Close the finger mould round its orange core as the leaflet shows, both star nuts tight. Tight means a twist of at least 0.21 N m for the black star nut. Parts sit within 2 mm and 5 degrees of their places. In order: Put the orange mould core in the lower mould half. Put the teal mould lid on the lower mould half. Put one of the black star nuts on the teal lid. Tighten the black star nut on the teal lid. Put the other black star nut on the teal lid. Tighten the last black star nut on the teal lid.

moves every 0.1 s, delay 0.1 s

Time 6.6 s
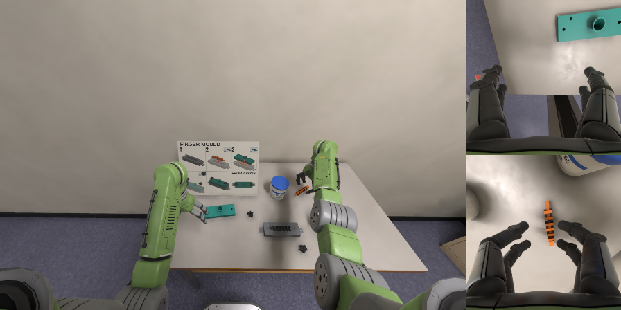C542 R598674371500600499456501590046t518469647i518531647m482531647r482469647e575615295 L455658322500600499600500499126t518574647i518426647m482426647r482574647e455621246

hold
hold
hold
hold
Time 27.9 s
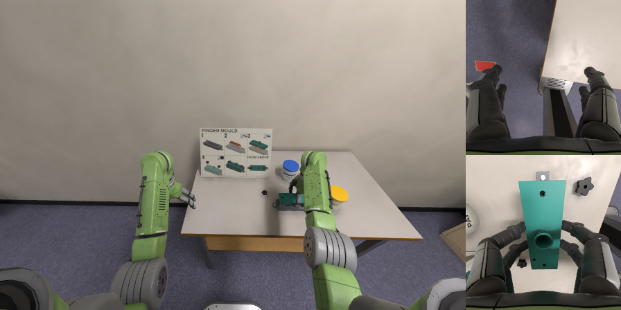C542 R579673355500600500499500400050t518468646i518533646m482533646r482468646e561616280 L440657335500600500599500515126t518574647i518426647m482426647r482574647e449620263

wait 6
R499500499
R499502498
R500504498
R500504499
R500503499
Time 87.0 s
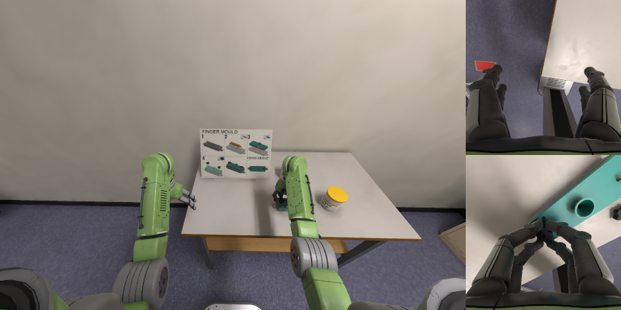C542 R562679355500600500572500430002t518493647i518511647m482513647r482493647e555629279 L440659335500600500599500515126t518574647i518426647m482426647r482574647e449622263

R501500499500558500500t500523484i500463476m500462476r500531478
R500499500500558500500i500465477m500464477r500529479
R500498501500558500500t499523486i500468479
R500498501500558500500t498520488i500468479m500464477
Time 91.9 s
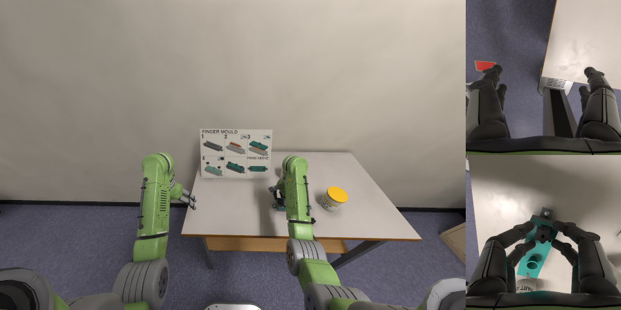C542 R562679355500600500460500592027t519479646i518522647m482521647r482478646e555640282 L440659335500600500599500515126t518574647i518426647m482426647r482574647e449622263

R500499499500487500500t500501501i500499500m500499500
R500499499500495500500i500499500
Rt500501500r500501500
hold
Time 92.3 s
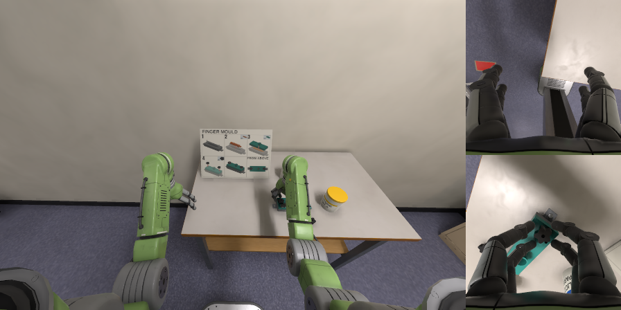C542 R562679355500600500438500579025t519480647i518521647m482521647r482479646e555640282 L440659335500600500599500515126t518574647i518426647m482426647r482574647e449622263

Rt500501500m500499500r500500501
Rt500505500i500495500m500495500r500504500
Rr500505500
Rt500505500i500495500m500495500r500506500
Rt500505500i500495500m500495500r500505500
Rt500505500i500495500m500495500r500505500
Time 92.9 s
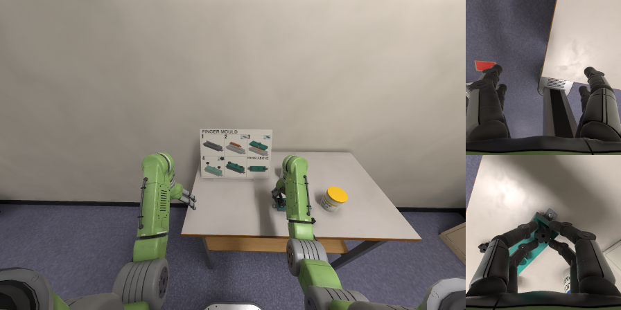C542 R562679355500600500438500579015t519485647i518516647m482516647r482484647e555640282 L440659335500600500599500515126t518574647i518426647m482426647r482574647e449622263

Rt500505500i500495500m500495500r500505500
Rt500505500i500495500m500494500r500505500
Rt499500500i500495500m500494500r500501500
Ri500495500m500494500
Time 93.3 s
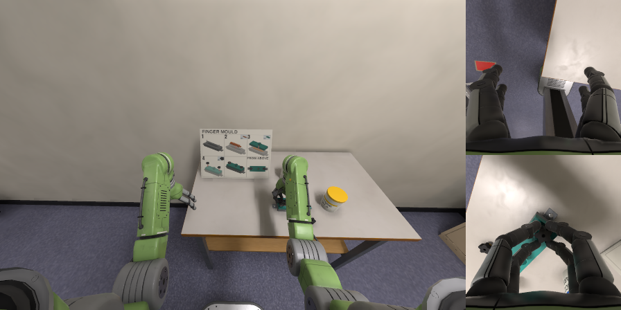C542 R562679355500600500438500579005t519490647i518511647m482511647r482488647e555640282 L440659335500600500599500515126t518574647i518426647m482426647r482574647e449622263

Rt500502499i500499499m500498499r500503499
Rt500513494i500486492m500486492r500518492
Rt500523488i500474484m500475484r500530483
Rt500527484i500468478m500470479r500536476
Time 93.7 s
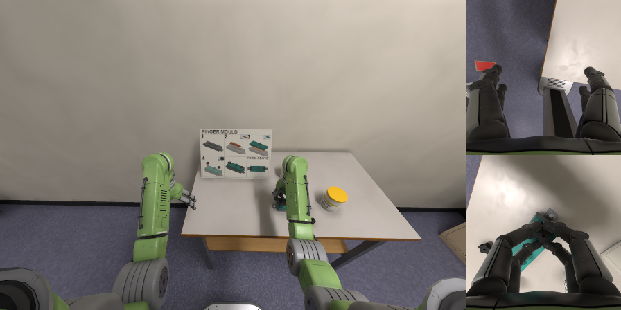C542 R562679355500600499438500579000t519492646i518506645m482503644r482491646e555640282 L440659335500600500599500515126t518574647i518426647m482426647r482574647e449622263

Ri500468478m500475484r500533478
R499498500501508500500t499522487i500469479m500473481
R499498500501520500500t498518489i500472482m500476484r500530481
R499498500500528500500t497519488i500469479m500473481r500533478
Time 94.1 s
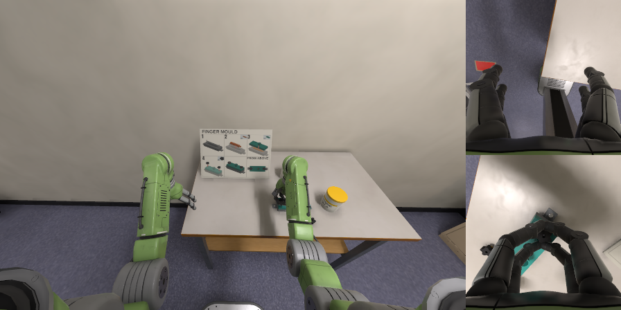C542 R562680355500600500445500584000t521497644i518505645m482501643r482492646e555640281 L440659335500600500599500515126t518574647i518426647m482426647r482574647e449622263

R500499499500530500500
R500499499500531500500i500470480
R499499499500531500500r500531479
R499499499500531500500
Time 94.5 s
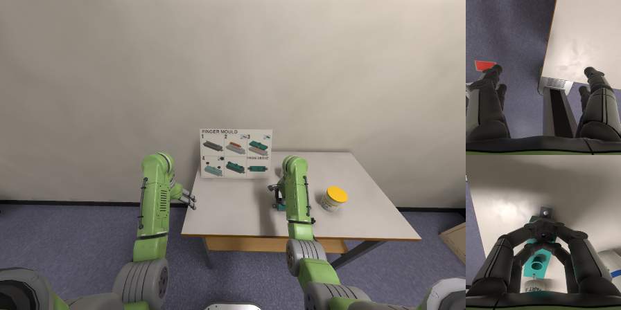C542 R562680355500600500486500599000t521495645i518504644m482503644r482494645e555641282 L440659335500600500599500515126t518574647i518426647m482426647r482574647e449622263

R499499499500531500500
R499499500500523500500
R499499499500511500500
hold
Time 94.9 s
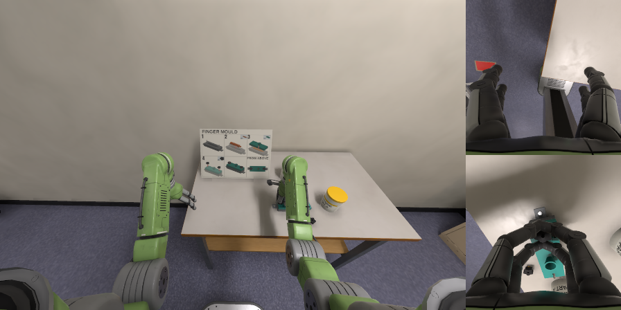C542 R562680355500600500522500597000t520494645i518501643m482503644r482494645e555642282 L440659335500600500599500515126t518574647i518426647m482426647r482574647e449622263

hold
R499498499500501501500t498522487i500475482m500471481r500530480
Rt498513492i500486490m500482489r500519488
Rt499496499i500507500m500504499r500498498
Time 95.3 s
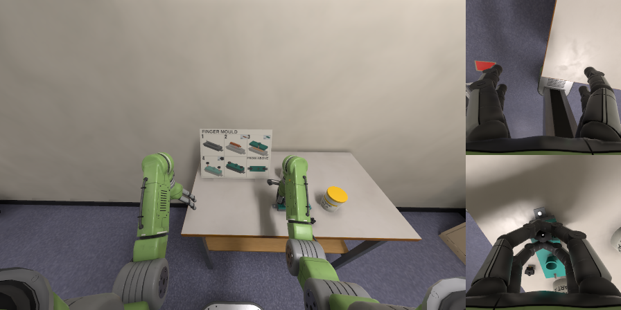C542 R562679355500600500523500597000t520493646i518501643m482504644r482494645e555642282 L440659335500600500599500515126t518574647i518426647m482426647r482574647e449622263

Rt499486500i500521503m500518502r500484501
Rt499486501i500524504m500520503r500481502
Rt498488501i500526505m500520503r500482502
Rt499495501i500515502m500508501r500492501
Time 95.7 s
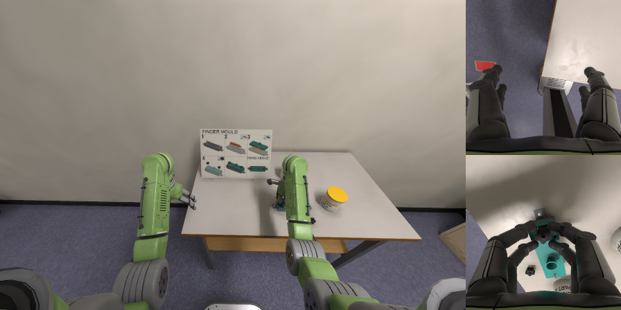C542 R562679355500600500524500597023t519479646i518518646m482519646r482480646e556642282 L440659335500600500599500515126t518574647i518426647m482426647r482574647e449622263

Ri500503500m500502500r500499500
R501499498i500497500m500498500
Rt500501500
Ri500497500
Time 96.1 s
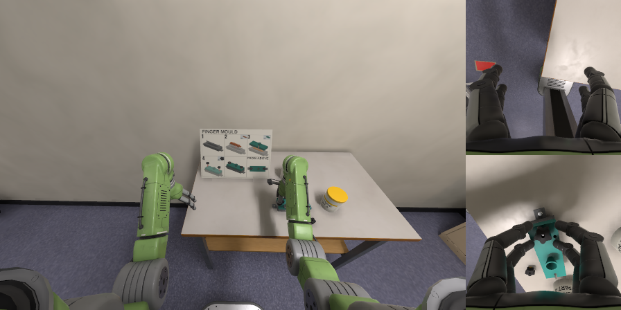C542 R562679355500600500524500597033t519476647i518525647m482524647r482476646e555642282 L440659335500600500599500515126t518574647i518426647m482426647r482574647e449622263

hold
hold
R500500499500479500500t500501500i500499500m500499500
R500500499500457500500t500507498i500490497m500490497r500510497
R500499499500448500500t500502500i500498500m500498500r500502500
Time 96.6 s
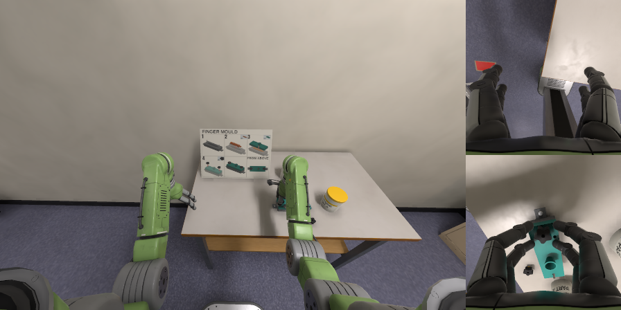C542 R562679355500600500512500599030t519477647i518523647m482523647r482477646e555641282 L440659335500600500599500515126t518574647i518426647m482426647r482574647e449622263

R500499499500448500500t500505498i500493498m500493498r500506498
R500500498500448500500t500511496i500485495m500485495r500515495
R500499499501448500500t500499501i500501501m500501501r500499501
R500499499500448500500
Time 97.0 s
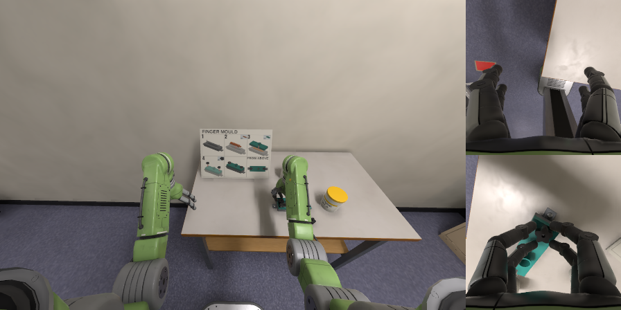C542 R562679355500600500439500579014t519484645i518515644m482515644r482485644e555640282 L440659335500600500599500515126t518574647i518426647m482426647r482574647e449622263

R501499499500451500500t500492503i500509503m500510503
R500499499500464500500m500505501
R500499499500479500500t500499500i500502500
R500499499500490500500
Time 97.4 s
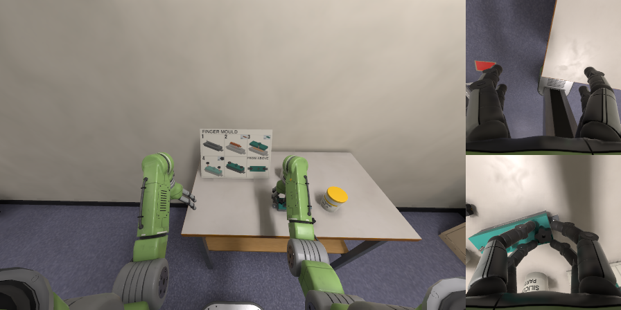C542 R562679355500600500403500523024t519480647i518520647m482520646r482481646e555638281 L440659335500600500599500515126t518574647i518426647m482426647r482574647e449622263

Ri500499500
hold
hold
Rt500505500i500495500m500495500r500504500
hold
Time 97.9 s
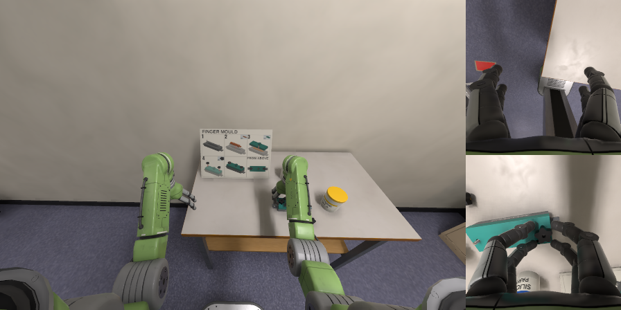C542 R562679355500600500401500515024t519480647i518520647m482520647r482481646e555638281 L440659335500600500599500515126t518574647i518426647m482426647r482574647e449622263

Rt500505500i500495500m500495500r500504500
Rt500505500i500495500m500495500r500505500
Rt500505500i500495500m500495500
Rt500505500i500495500m500495500r500505500
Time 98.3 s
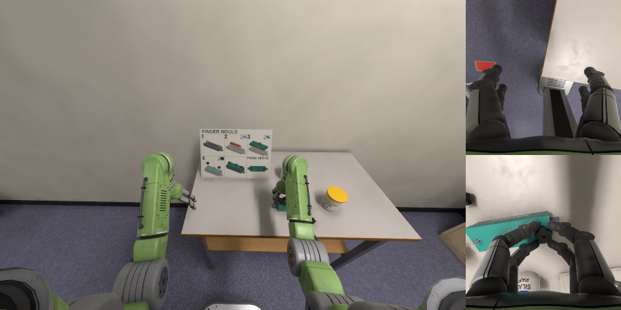C542 R562679355500600500401500515011t519487647i518514647m482514647r482486646e555638281 L440659335500600500599500515126t518574647i518426647m482426647r482574647e449622263

Rt500505500i500495500m500495500r500505500
R500500498t500505500i500495500m500494500r500505500
Rt500500499i500495500m500494500r500499500
Ri500495500m500494500r500499500
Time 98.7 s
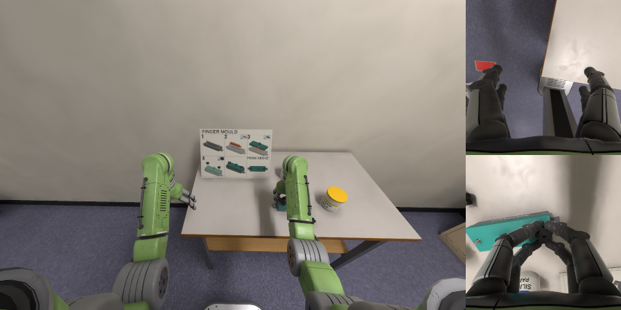C542 R562679355500600500401500515001t519491647i518509647m482510647r482489647e555638281 L440659335500600500599500515126t518574647i518426647m482426647r482574647e449622263

Rt500510495i500487493m500487493r500514493
Rt500521490i500475485m500476485r500529485
Rt500527485i500467477m500469478r500537476
R499498499i500468477m500475483
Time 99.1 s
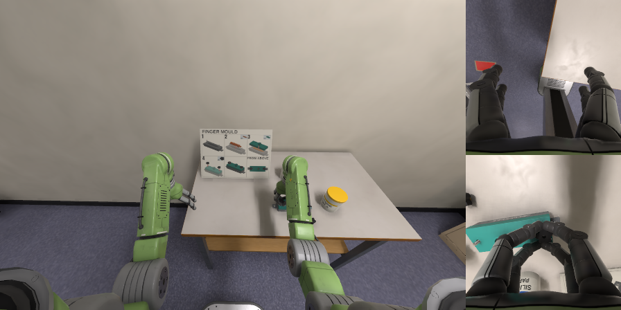C542 R563680354500600499401500515000t519495645i518505646m482502644r482492646e555638281 L440659335500600500599500515126t518574647i518426647m482426647r482574647e449622263

R499498499501505500500t498521487m500473481r500533479
R499498499501515500500i500468478
R499498499500522500500
R499498499500524500500
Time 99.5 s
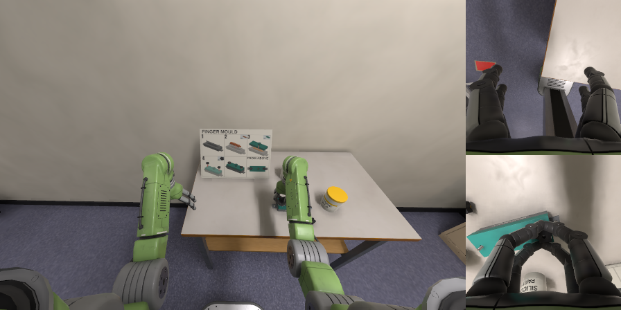C542 R562680355500600500404500529000t520497644i518504645m482502644r482493645e555639281 L440659335500600500599500515126t518574647i518426647m482426647r482574647e449622263

R499498499500525500500
R499498498500525500500
R499498498500525500500
R499498498500525500500m500470480
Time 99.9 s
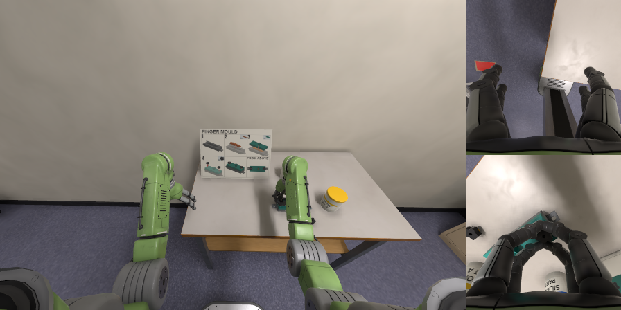C542 R562680355500600500420500561000t520495645i518504645m482504645r482496644e555639281 L440659335500600500599500515126t518574647i518426647m482426647r482574647e449622262

R499498499500520500500
hold
R499498499500504500500
hold
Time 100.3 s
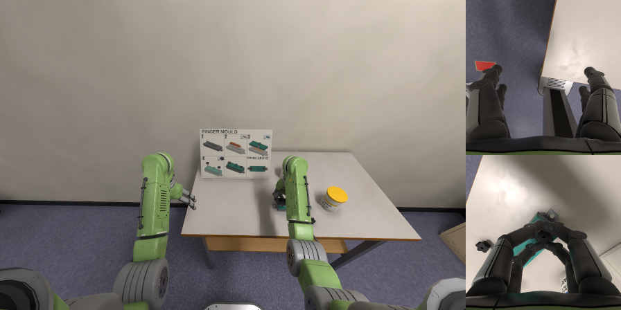C542 R562680355500600500435500576000t520495645i518503645m482505645r482496644e555640281 L440659335500600500599500515126t518574647i518426647m482426647r482574647e449622263

Rr500528480
R499497499t498519488i500474482m500473482r500525483
Rt499505496i500491493m500489493r500508494
Rt499489501i500512501m500510501r500488501
Rt499483502i500520502m500518502r500481502
Ri500523503m500519503r500480503
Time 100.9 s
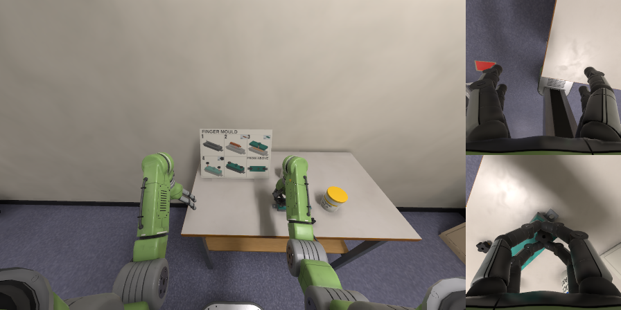C542 R562680354500600499436500576000t520489645i518504643m482509645r482492644e555640281 L440659335500600500599500515126t518574647i518426647m482426647r482574647e449622263

Rt499491501i500522503r500486502
Ri500509501m500505501r500495501
Ri500501500m500500499
Ri500497500r500501500
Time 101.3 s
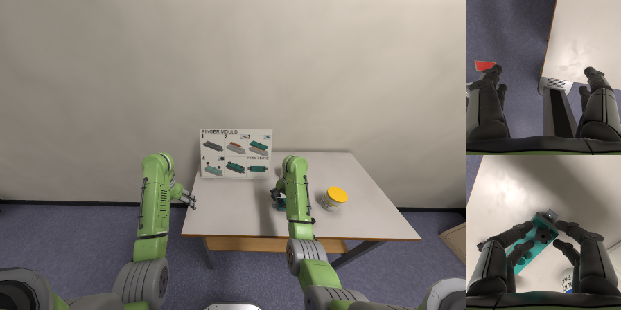C542 R562679355500600500436500577034t519477647i518527647m482525647r482476647e555640282 L440659335500600500599500515126t518574647i518426647m482426647r482574647e449622263

hold
Ri500498500r500501500
hold
Ri500499500
hold
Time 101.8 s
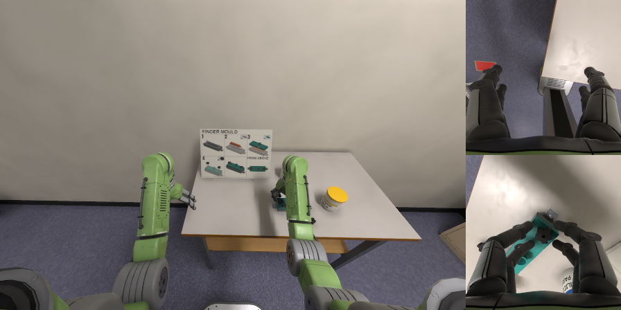C542 R562679355500600500436500577031t518477647i518524647m482523646r482477647e555640282 L440659335500600500599500515126t518574647i518426647m482426647r482574647e449622263

hold
R500496499t500495500i500505500m500505501r500494500
R501490498t500493500i500507500m500507501r500493500
R504479495500497500500
R509471488500492500500
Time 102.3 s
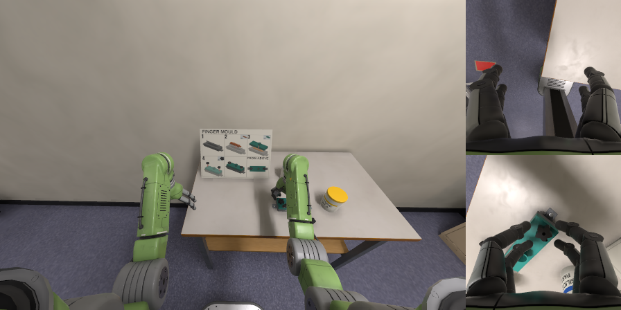C542 R563676354500600500436500577040t518472647i518528647m482528647r482472647e555639282 L440659335500600500599500515126t518574647i518426647m482426647r482574647e449622263

R521476474500478500500
R535487462500463500500
R546498460499455500500
R552504465499453500500
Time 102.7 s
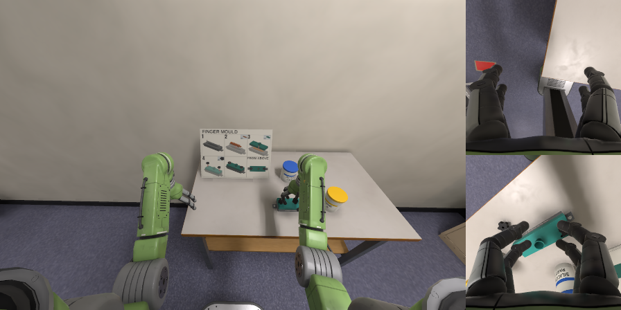C542 R574668343500600501411499546044t518470647i518530647m482530647r482470647e558634274 L440659335500600500599500515126t518574647i518426647m482426647r482574647e449622263

R553510476499455499500
R549514488500460499500
R533516495500471499500
R516516497500483499500
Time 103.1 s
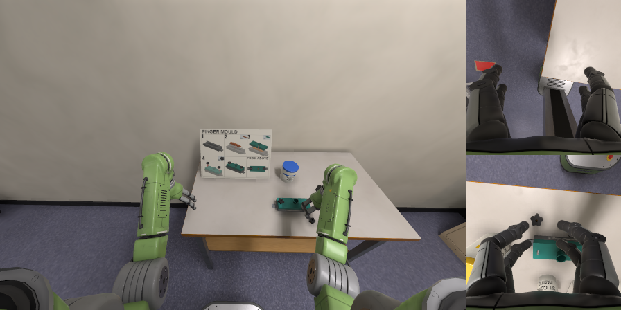C542 R595673335499600500401499486044t518470647i518530647m482530647r482470647e564632268 L440659335500600500599500515126t518574647i518426647m482426647r482574647e449622263

R505512498500492499500
R501506498500497499500
hold
R500500499
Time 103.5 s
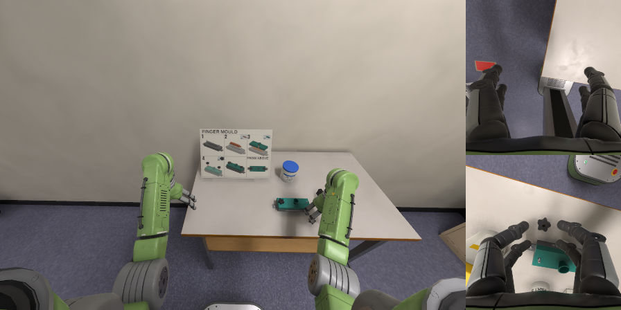C542 R597677334500600500403500474044t518470647i518530647m482530647r482470647e565634267 L440659335500600500599500515126t518574647i518426647m482426647r482574647e449622263

hold
hold
R499505499t500503500i500497500m500497500r500503500
R499511499t500505500i500495500m500494500r500506500
R500517499t500505500i500495500
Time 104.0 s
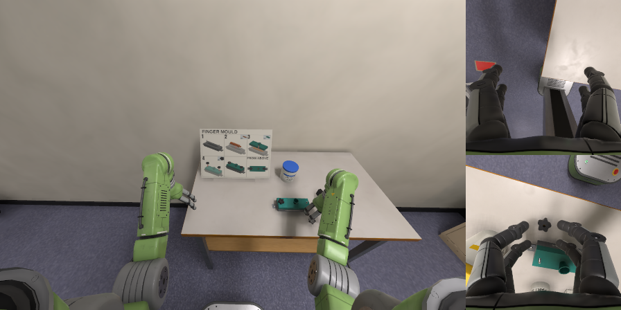C542 R597678334500600500403500474044t518470647i518530647m482530647r482470647e565635267 L440659335500600500599500515126t518574647i518426647m482426647r482574647e449622263

R500520499t500505500i500495500m500494500r500506500
R499519499t500505500i500495500m500494500r500506500
R499514499t500505500i500495500m500494500r500506500
R500508499t500505500i500495500m500494500r500506500
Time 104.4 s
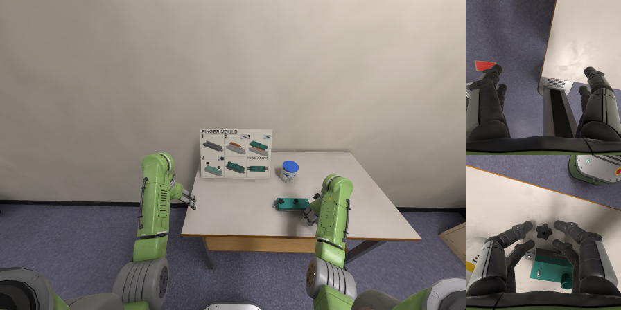C542 R597687335500600500403500474031t518477647i518524647m482523647r482477647e565638266 L440659335500600500599500515126t518574647i518426647m482426647r482574647e449622263

R500504499t500505500i500495500m500494500r500506500
Rt500505500i500495500m500494500r500506500
Rt500505500i500495500m500494500r500506500
Rt500505500i500495500m500494500r500506500
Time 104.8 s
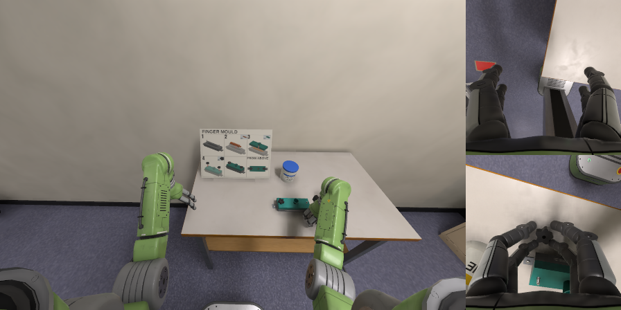C542 R597689335500600500403500474019t518483647i518518647m482516647r482484647e565639266 L440659335500600500599500515126t518574647i518426647m482426647r482574647e449622263

Rt500505500i500495500m500494500r500506500
Rt500505500i500495500m500494500r500506500
Rt500505500i500494500m500498500r500506500
Rt500506500i500494500m500500499r500505500
